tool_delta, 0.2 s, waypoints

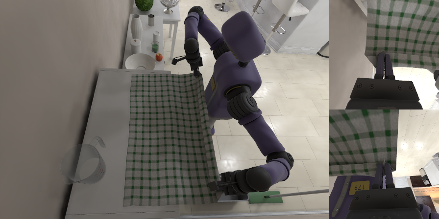R 222 647 632, 34 94 0, -1 1 100, 5. L 245 647 73, -35 94 -1, -3 0 100, 2. Camera 2027, 7 85 52, 100 -8 0

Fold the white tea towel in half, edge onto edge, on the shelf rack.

R501500500500499500502 L502499501500500500498
